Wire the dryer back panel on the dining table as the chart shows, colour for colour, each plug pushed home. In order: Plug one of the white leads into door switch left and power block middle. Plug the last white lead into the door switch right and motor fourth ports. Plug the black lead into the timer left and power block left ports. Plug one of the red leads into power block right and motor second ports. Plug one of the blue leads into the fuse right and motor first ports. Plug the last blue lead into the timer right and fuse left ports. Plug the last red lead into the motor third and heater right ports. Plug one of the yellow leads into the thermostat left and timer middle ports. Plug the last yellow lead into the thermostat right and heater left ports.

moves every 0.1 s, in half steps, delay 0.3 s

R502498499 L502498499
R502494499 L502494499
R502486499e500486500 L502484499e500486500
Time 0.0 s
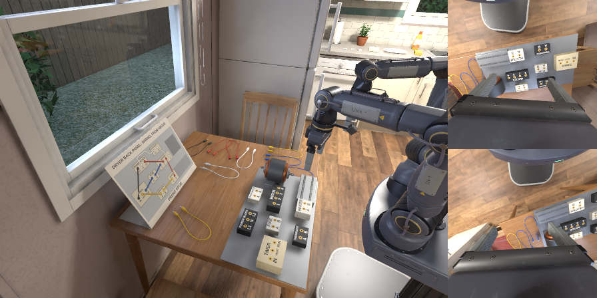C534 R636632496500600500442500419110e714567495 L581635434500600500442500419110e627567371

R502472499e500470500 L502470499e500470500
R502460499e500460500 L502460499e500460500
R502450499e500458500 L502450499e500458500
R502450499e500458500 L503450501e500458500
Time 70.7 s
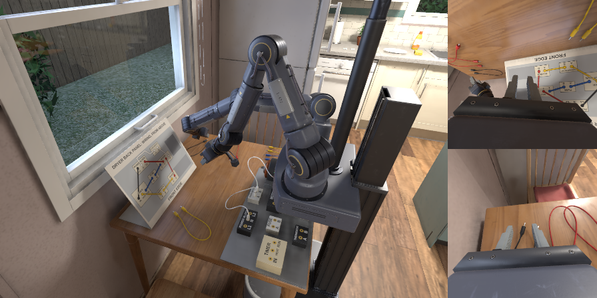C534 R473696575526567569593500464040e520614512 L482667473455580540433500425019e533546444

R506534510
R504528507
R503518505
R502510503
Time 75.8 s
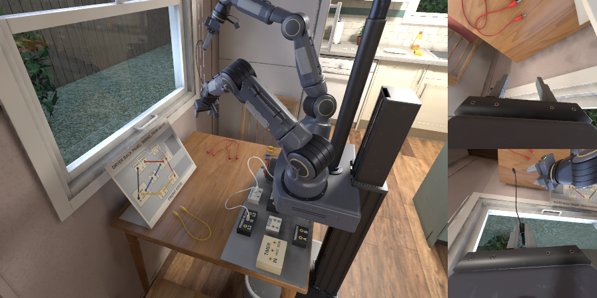C534 R478571566455589504491500400010e571540527 L474651553475580554409500458059e513568455

hold
hold
R502498496
R503498493
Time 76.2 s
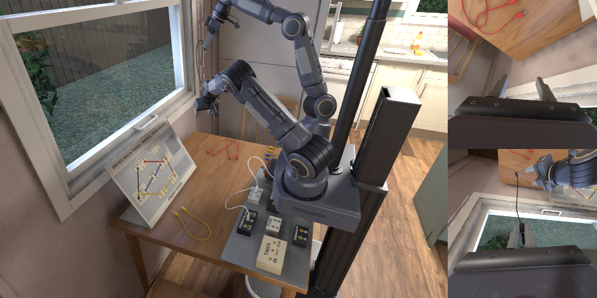C534 R478570566455589504491500400010e571540527 L474650553475580554409500458059e513569455

L500498496
hold
hold
L503498498
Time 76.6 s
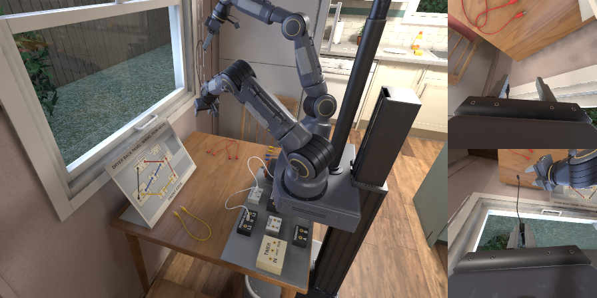C534 R478571565455589504491500400010e571540527 L474650553475580554409500458059e513569455

hold
hold
hold
hold
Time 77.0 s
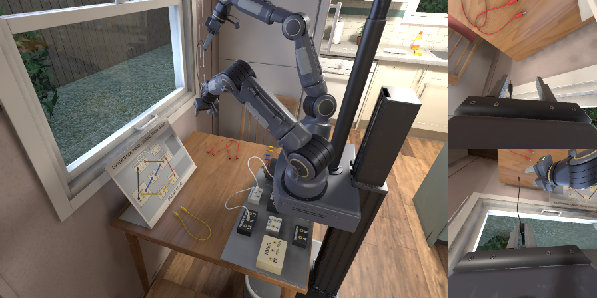C534 R478570565455589504491500400010e571540527 L473650553475580555409500458059e513569455

hold
hold
hold
hold
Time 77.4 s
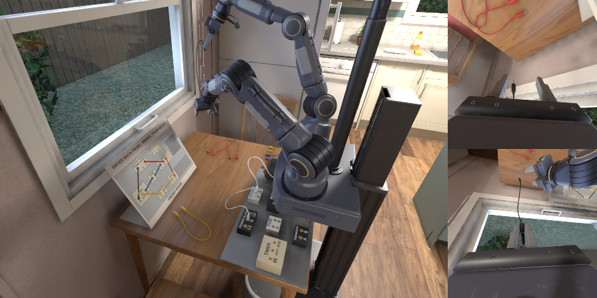C534 R478570565455589504491500400010e571540527 L473650553475580555409500458059e513569455

hold
hold
hold
hold
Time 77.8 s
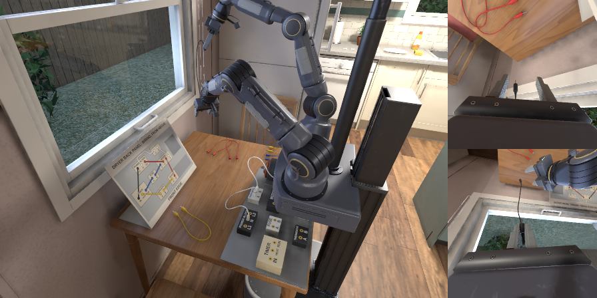C534 R478570565455589504491500400010e571540527 L474650553475580554409500458059e513569455

hold
hold
hold
hold
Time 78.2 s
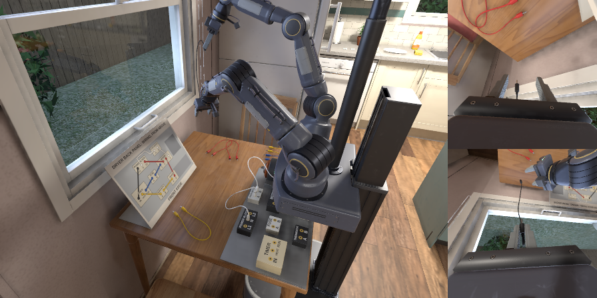C534 R478570565455589504491500400010e571540527 L474650553475580554409500458059e513569455

hold
hold
hold
hold
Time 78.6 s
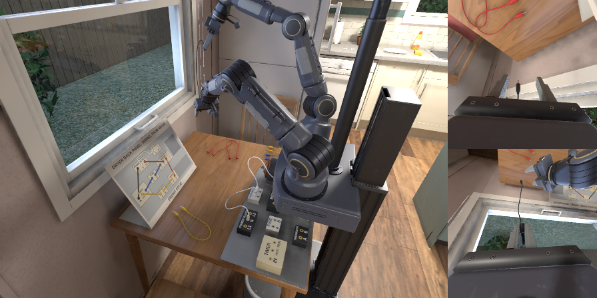C534 R478570565455589504491500400010e571540527 L474650553475580554409500458059e513569455

hold
hold
hold
hold
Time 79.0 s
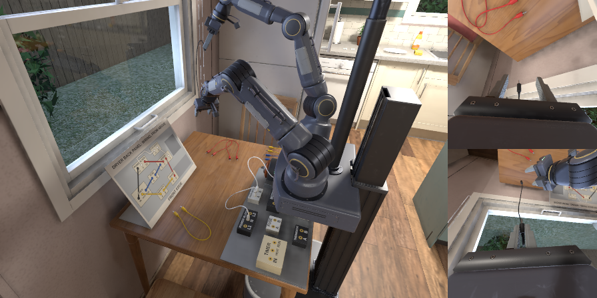C534 R478570565455589504491500400010e571540527 L474650553475580554409500458059e513569455

hold
L500498500502500499469
L498498508506500498500
L497498518512500500500
L495498529514500500500
L490496537513500499500
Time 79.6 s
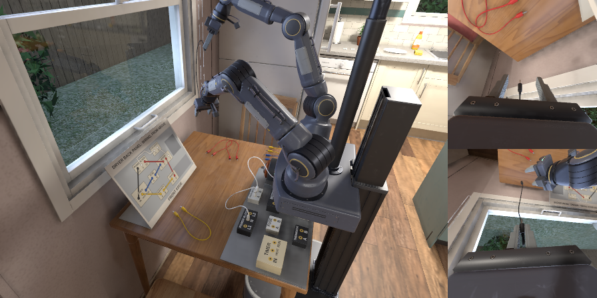C534 R478570565455589504491500400010e571540527 L473650553475580555409500458059e513569455

L488496534509502499500
L488496526
L492496517
L498496511
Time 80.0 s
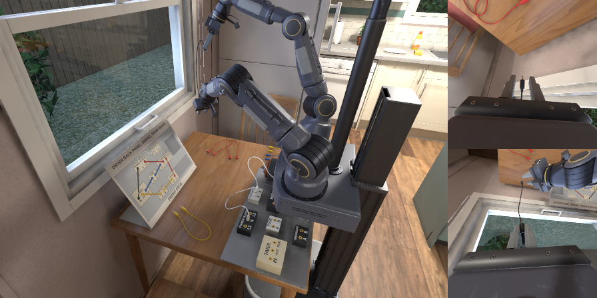C534 R478570565455589504491500400010e571540527 L472650560476575562409505458028e511573457

L499496506
hold
hold
L501498497500498500472
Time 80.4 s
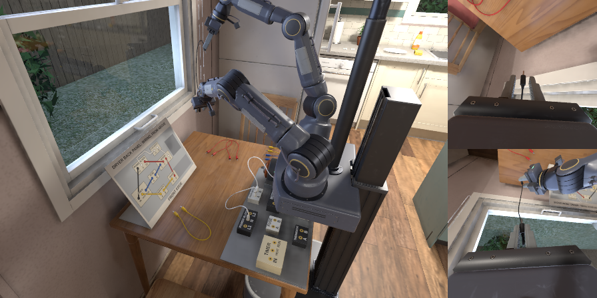C534 R478570565455589504491500400010e571540527 L469650565476574563409505459028e510578459

hold
hold
hold
hold
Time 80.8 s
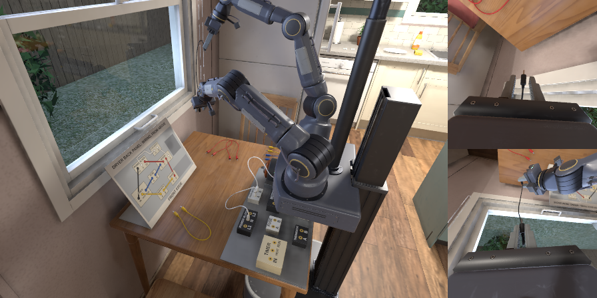C534 R478570565455589504491500400010e571540527 L469650565476574563409505459028e510578460

hold
hold
hold
B496500500
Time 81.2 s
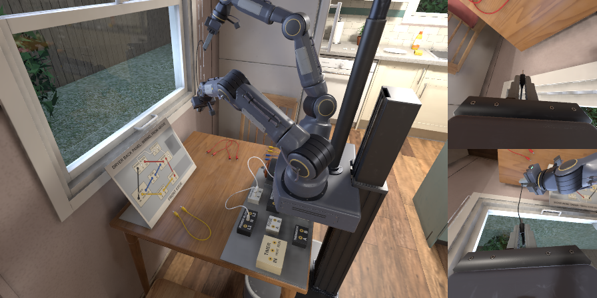C534 R478570565455589504491500400010e571540527 L469650565476574563409505458010e510578460

B486501500
B471502500
B458502499
R508494495 B448502499
B444503500
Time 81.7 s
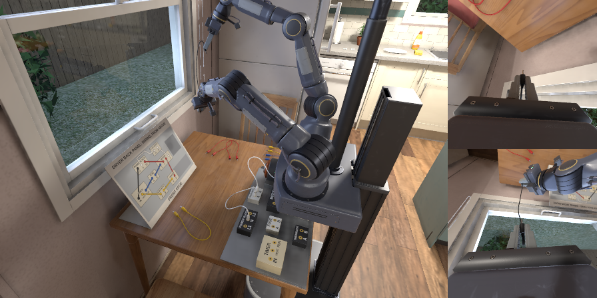C534 R481571564455589504491500400010e577540524 L472650564476574563409506458010e516578457

B445503500
R493504497500500500500 B449503499
B459502499
B470502500
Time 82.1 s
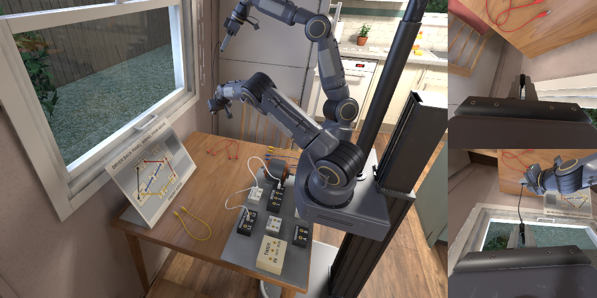C534 R504570555454589504491500400010e599540515 L495649555476574563409505459010e538578448

B484501500
hold
L497500499
hold
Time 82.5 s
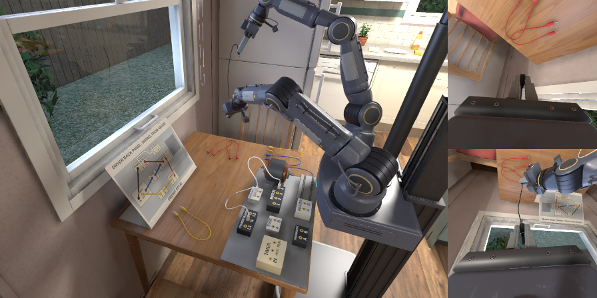C534 R518570549454589504491500400010e610540510 L509650548476574563409505459010e549579443

hold
hold
hold
hold
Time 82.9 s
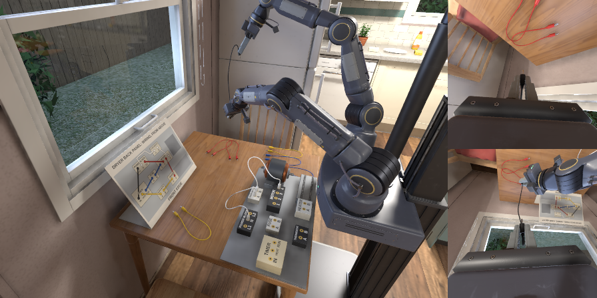C534 R518571549455589504491500400010e611540509 L509650548476574563409506459010e550578443

L502498492
L505498482500498500500
L509502459500496500500
L512504433499494498500
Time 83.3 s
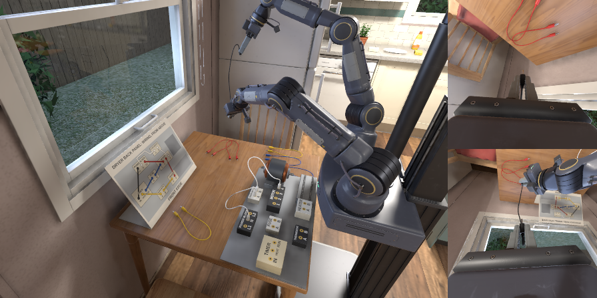C534 R519571548454589504491500400010e612540509 L510650548476574563409505459010e550578443

R504502491 L516506414498494497500
R503510482500498500500 L519508407500494496500
R504532462499494503500 L520508404498494494500
R505556440499490503500 L520508402498496494500
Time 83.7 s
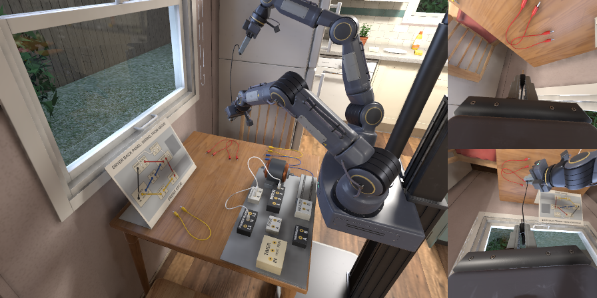C534 R519571548454589504491500400010e612540509 L512650540474574562410506456010e551571438

R508568424499488503500 L522508401500496493500
R508572419498488504500 L520508404502496492500
R507576415498488504500 L520510402502496492500
R506574416498488504500 L521510403500498493500
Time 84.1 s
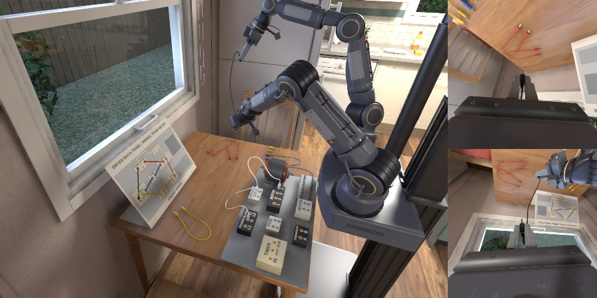C534 R519580539453588501496499400010e620536506 L516653517475575561413509452010e554558422

R508572416498486504500 L520508404500498493500
R510572415498486504500 L520508404500496493500
R511570413498486504500 L521508403501496494500
R511568410498488504500 L521508403501494494500
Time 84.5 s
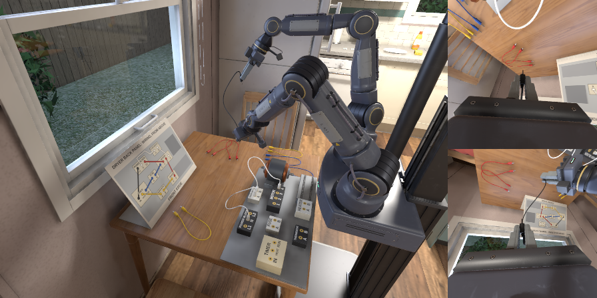C534 R520595523451587496504498400010e625535505 L520655498477576561415514450010e553554411

R512564411498488504500 L520508404501494494500
R514562410498488504500 L518510406501492497500
R515562408499486506500e480500472 L517510404499490498500
R516558409499488506500e478502469 L518508406497490499500
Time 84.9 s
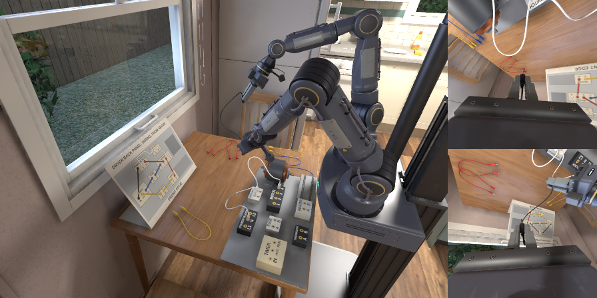C534 R522611504449585490514497401010e626534503 L525657476478576561417519447010e554551394

R516558407499488506500 L520508404497490502500
R517556404499488506500 L519510403497488502500
R516552407498488504500 L516510407497486502500
R516554407498486504500 L515508405495486503500
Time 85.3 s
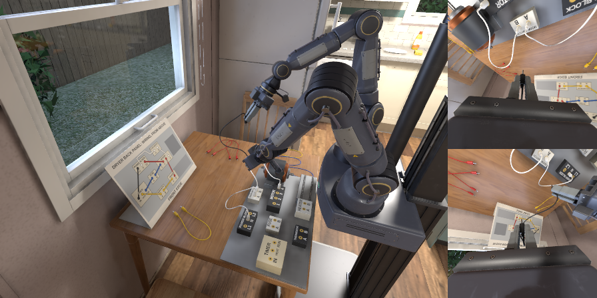C534 R525625484447584484524496403010e622534498 L528659455475577559422520441010e559549379

R518554406499486506500 L517508404493486504500
R518552406498488508500 L517510404492484505500
R519552403497488507500 L518510401492484505500
R518550406499488506500 L516508402492484505500
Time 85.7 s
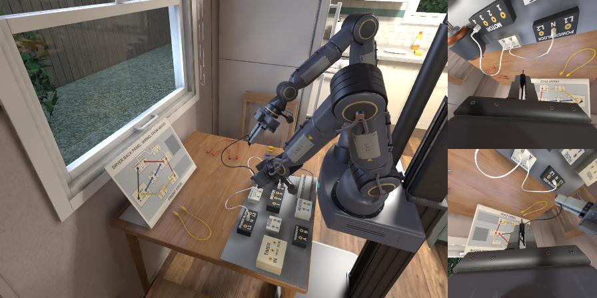C534 R528637463446582478533497406010e615536490 L532661434468578554427516433010e568546369

R519550403499488506500 L518508401492484505500
R520550404497488507500 L517508404493486504500
R520550404498488508500 L517512404493490504500
R519548407500488507500 L518518406493492504500e510502486
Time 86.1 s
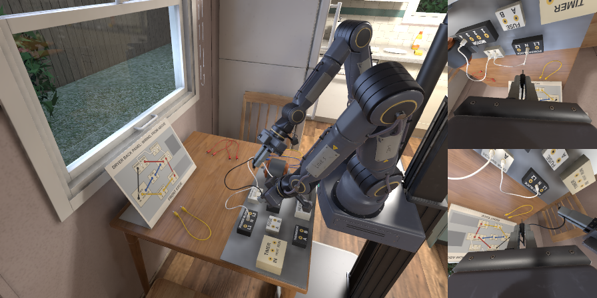C534 R532649441445579473542498409010e606541478 L536663412459579545435510424010e577544363

R516538424499490506500 L516530414495494503500
R512526448498494504500 L515546427497496502500
R506514475 L511564450497498502500
R503504493 L508576471
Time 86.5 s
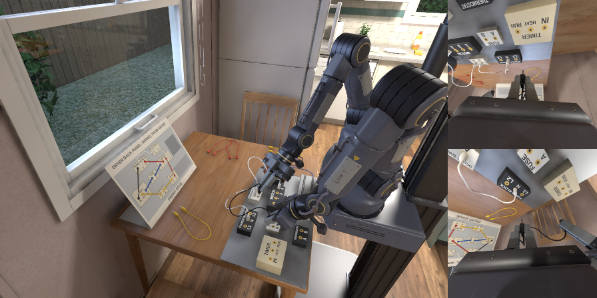C534 R536661420444576467550499413010e600549462 L539666391453580538442504419010e583543359

L504572488497498499500
L503556498
L504534502
L503516501
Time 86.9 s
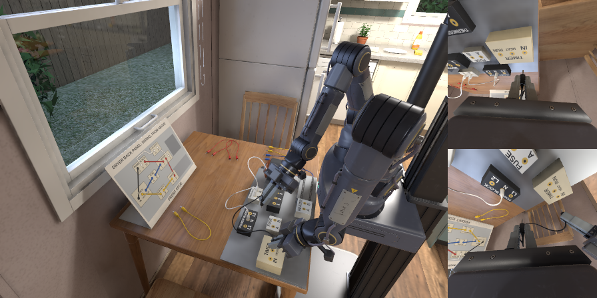C534 R537665412443575465552499415010e599552456 L541680379451580536443502418010e571556349

hold
hold
hold
hold
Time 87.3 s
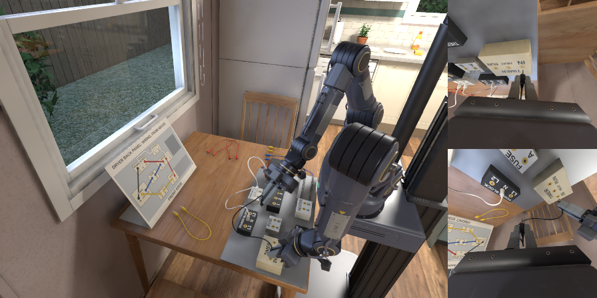C534 R537665412443575465552499415010e599552457 L542689378451580534444501417010e563565345

hold
R503498505 L502498503
L503498505
hold
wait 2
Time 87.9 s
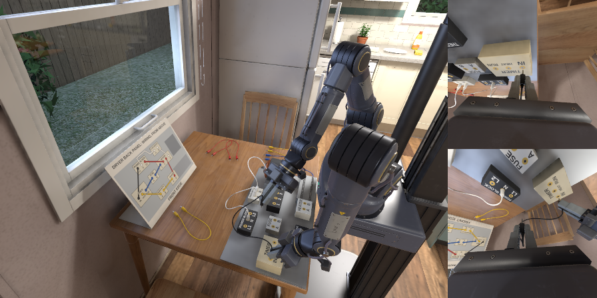C534 R537665413443575465552499415010e599552457 L542689378451580534444501417010e563565345

L503500501501500502500
L503500501502500503500
L503504501
L503508501499500503500
L503512501
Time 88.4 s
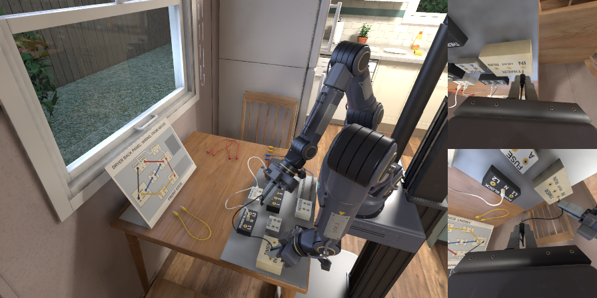C534 R537665413443575465552499415010e599552457 L542689379451580535444501417010e563566345

L504516500
L504518500
L504522500
L504520500
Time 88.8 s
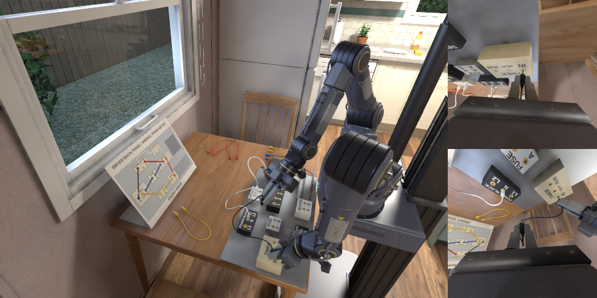C534 R537665413443575465552499415010e599552457 L542692379449579535444500417010e561570343

L504520500
hold
hold
L503506501
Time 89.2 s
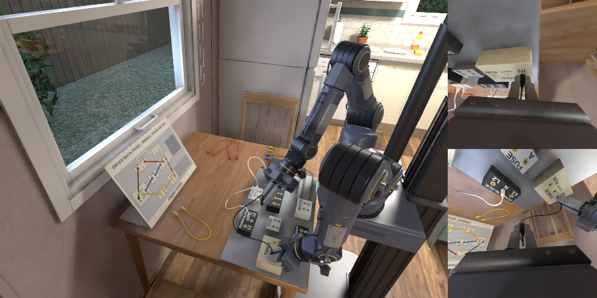C534 R537665413443575465552499415010e599552457 L542694379448578535444500417010e559573342

L503500501500500496512
L503498501
hold
hold
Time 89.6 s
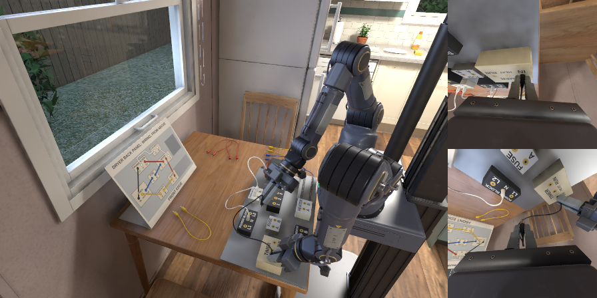C534 R537665413443575465552499415010e599552457 L542694379448578535444500417010e559573342

hold
hold
hold
hold
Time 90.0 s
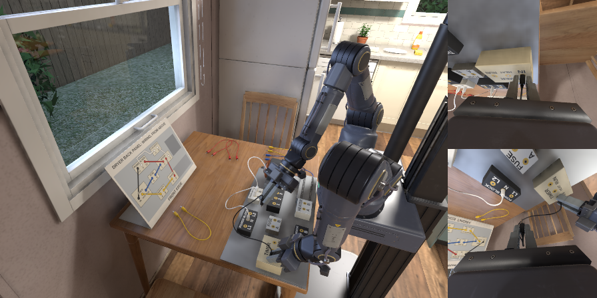C534 R537665413443575465552499415010e599552457 L542694379450579535444501417022e560572342

R498498501 L508488497
R489500502500506500500 L516476492
R469510503502520499500 L529462482
R454522503502532499500 L539454473
R456542505500542500500 L547456463
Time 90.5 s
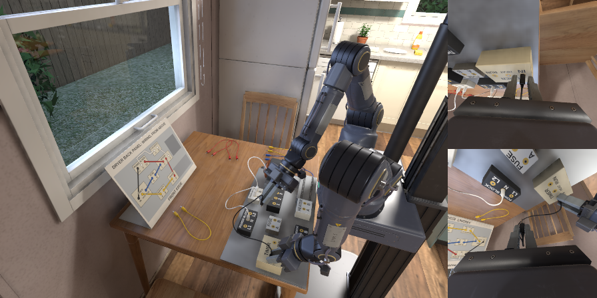C534 R536665413443575465552499415010e599552457 L543693378450579535443501418022e560571342

R462562508500546500500 L544460453500498500500
R478576507499542503500 L514468444500492500500
R492580505500534504500 L477474434499488498500
R499566506499520503500 L449480431497484499500
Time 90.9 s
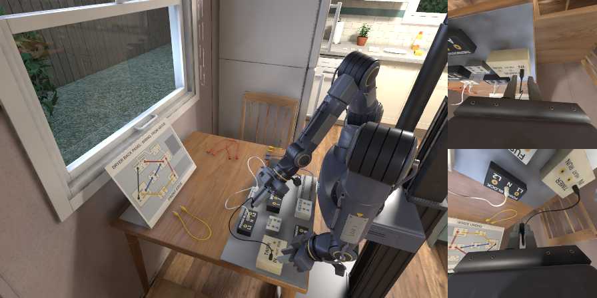C534 R528670414438576479532499405010e603560442 L550685372450579535444501417022e571561343

R502550503 L432482427497482499500
R502532503500502500500 L428482427500480500500
R503516501 L432482430498480501500
R503504501 L447486443498486501500
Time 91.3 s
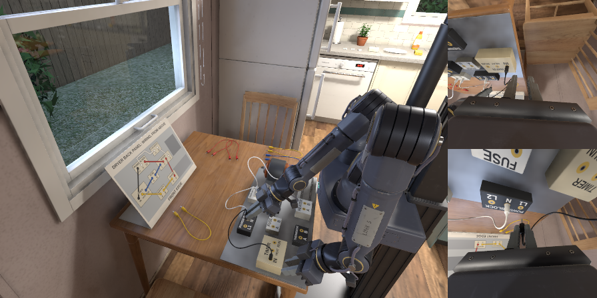C534 R524687414434575495507499400010e609580422 L547679358447579530451500413022e577554347

R504500502 L465490463500490500500
L483494480
L497496495498498501500
hold
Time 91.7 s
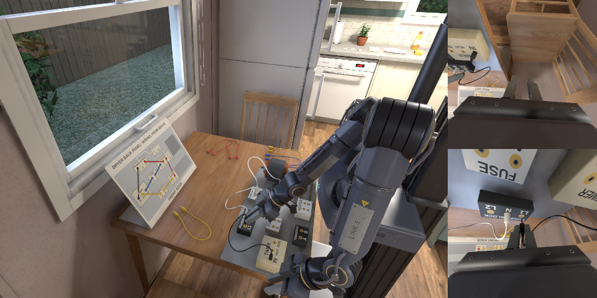C534 R524691414434575495507499400010e608583420 L533675343444580523463500407022e576553349

hold
R501500502
R501502502
R503504501
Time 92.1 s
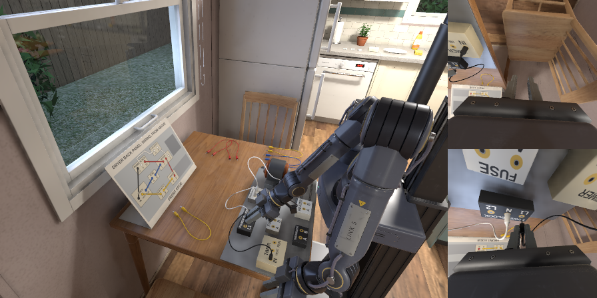C534 R524691414434575495507499400010e608583421 L530675340443580521465500406022e576553349

R503508501
R503512501
R503514501
R504518502
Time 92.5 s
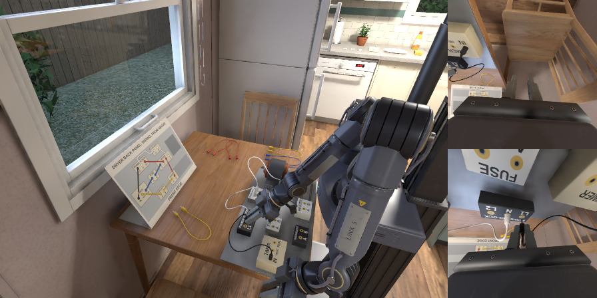C534 R524692415434575495507500400010e608584420 L530675340443580521465500406022e576553349

R504524502
R504522502
R504522502
hold
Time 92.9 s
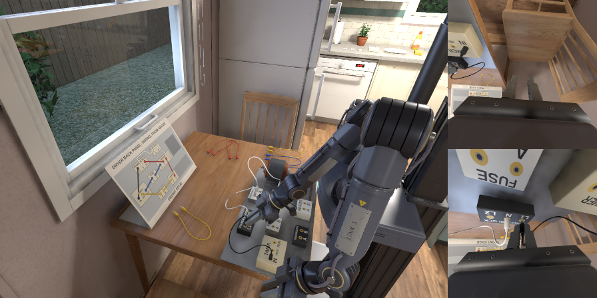C534 R525695414433574495507500400010e606586420 L530675340443580521465500406022e576553349

R506514501
hold
hold
R504506502
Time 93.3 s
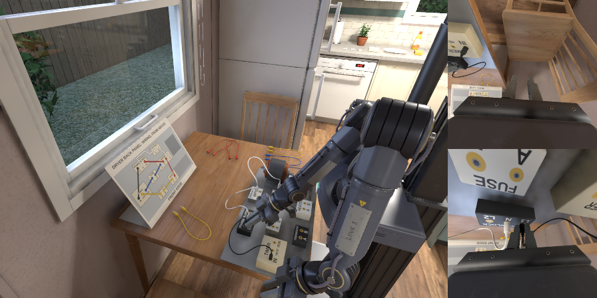C534 R524696414432573495507499400010e606587420 L530675340443580521465500406022e575553349

R503500501500500496512
hold
R503498501
hold
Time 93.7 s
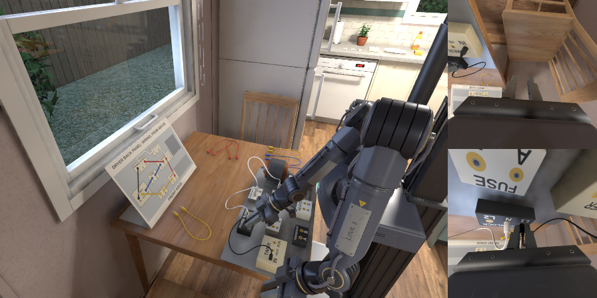C534 R524696414433574495506499400010e606587420 L530675340443580521465500406022e576553349

hold
hold
hold
hold
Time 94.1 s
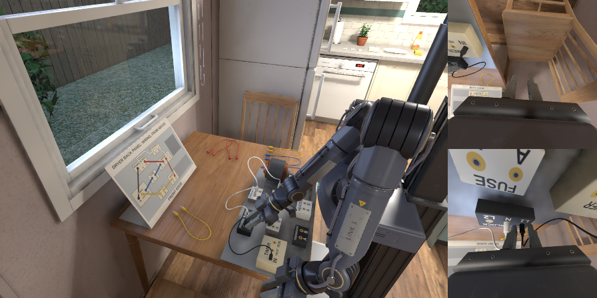C534 R524696414434575495506499400022e606587420 L530675340443580521465500406022e576553349

R509490504
R519476504
R530460507
R536448515500500500518
R528438532493504497500
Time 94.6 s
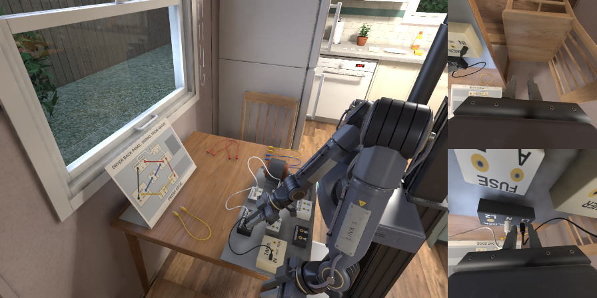C534 R526694415434575495506499400022e607584420 L530675340443580521465500406022e576553349

R516428551485508495500
R503426564476514492500
R495422567466518488500
R494422568463520486500
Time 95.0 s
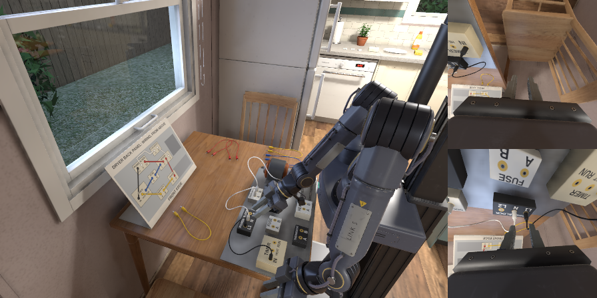C534 R532683420435575494504495400036e609573425 L530675340443580521465500406022e576553349

R495420570463522486500
R496420571462522484500
R496426571463522483500
R493430578464524480500
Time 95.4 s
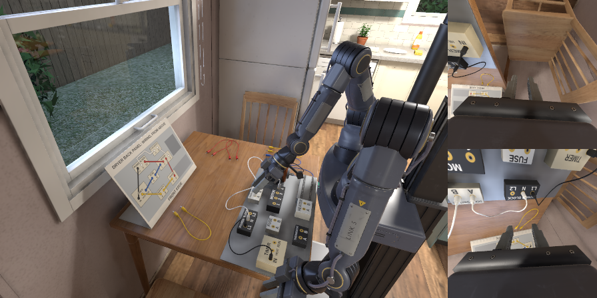C534 R531666434440578483489471405040e599552456 L530675340443580521465500406022e576553349

R494440580465522479500
R493458590464522478500
R494482594466522477500
R491504598468522475500
